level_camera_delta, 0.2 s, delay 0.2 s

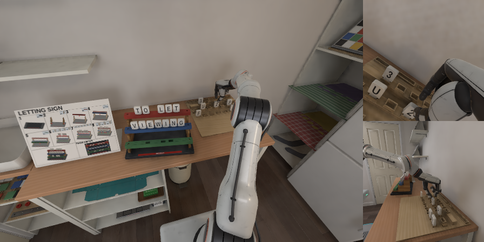R 266 572 894, -5 98 17, -23 -18 96, 6, tips 21 46 177, 22 87 179, 9 62 106, -14 57 94, -30 56 84. Base. Camera 678, 0 66 75, 100 0 0

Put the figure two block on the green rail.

R501530500500499499494t500507500i501490499m500500500r500500500l500500500 B500500500
